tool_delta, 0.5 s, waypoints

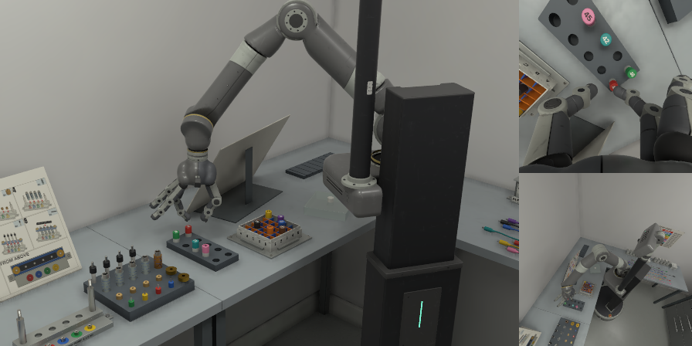R -179 880 1872, -5 100 -1, -100 -5 -5, 27, tips 0 -26 176, 30 116 165, 0 24 178, -30 125 157. Camera 976, 0 37 93, 100 -1 0

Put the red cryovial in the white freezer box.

R486523517499499511499t500500500i500509493m500500500r500500500
